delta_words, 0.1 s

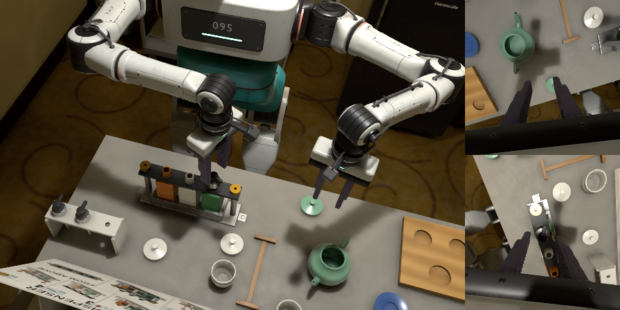R 4 923 629, 0 100 0, -63 0 -77, 48. L 266 927 566, 0 100 0, -90 0 43, 42. Base. Camera 1110, 4 81 59, 100 -5 0

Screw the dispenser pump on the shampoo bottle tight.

R down 11 tipaway 0 L right 0 B500500500
